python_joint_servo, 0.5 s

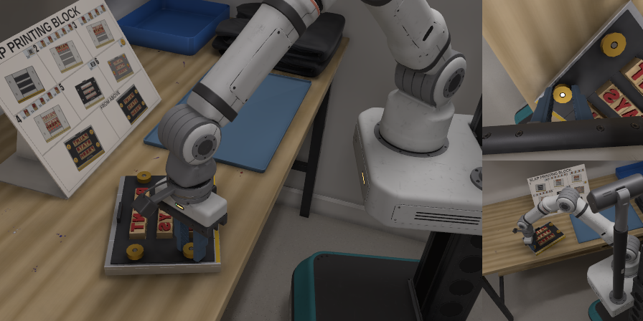R joints -43 41 90 0 49 166, 498 404 43, 0 0 -100, 83 -55 0, 26. Torso joints 434. Camera 397 988 655, 4 -81 -59, -100 -8 5
arm.servo_j([-0.745, 0.717, 1.571, -0.001, 0.853, 2.902])
arm.gripper.move(0.026)
torso.move(0.434)

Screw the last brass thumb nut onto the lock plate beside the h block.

arm.servo_j([-0.745, 0.718, 1.572, -0.001, 0.851, 2.872])
arm.gripper.move(0.041)
